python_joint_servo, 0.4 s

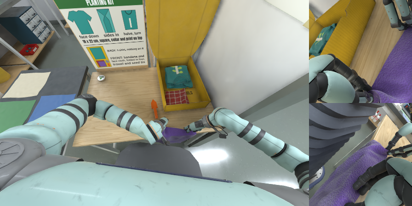R joints 17 54 -44 112 99 -70 -42, 293 -179 793, 0 0 -100, -16 99 0, 23, tips 13 20 105, 18 56 105, 3 56 105. L joints 53 27 -92 120 38 -100 119, 292 -14 817, 0 0 -100, -92 39 0, 0, tips 12 -31 105, 18 -43 106, 4 -42 105. Torso joints 298. Base. Head 7 55. Camera 98 7 1411, 50 7 -86, 12 -99 -1
right.servo_j([0.303, 0.948, -0.771, 1.956, 1.725, -1.224, -0.740])
right.gripper.move(0.023)
right.move_thumb(0.013, 0.020, 0.105)
right.move_index(0.018, 0.056, 0.105)
right.move_middle(0.003, 0.056, 0.105)
left.servo_j([0.918, 0.465, -1.609, 2.094, 0.667, -1.746, 2.085])
left.gripper.move(0.000)
left.move_thumb(0.012, -0.031, 0.105)
left.move_index(0.018, -0.043, 0.106)
left.move_middle(0.004, -0.042, 0.105)
torso.move(0.298)
base.move(0.000, 0.000, 0.000)
head.move(0.116, 0.968)

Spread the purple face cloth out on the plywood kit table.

right.servo_j([0.307, 0.937, -0.778, 1.949, 1.716, -1.223, -0.736])
right.gripper.move(0.008)
right.move_thumb(0.013, 0.029, 0.105)
right.move_index(0.018, 0.046, 0.106)
right.move_middle(0.003, 0.050, 0.106)
left.servo_j([0.918, 0.465, -1.608, 2.094, 0.668, -1.747, 2.085])
left.move_thumb(0.014, -0.044, 0.101)
left.move_index(0.017, -0.035, 0.103)
left.move_middle(0.004, -0.039, 0.104)
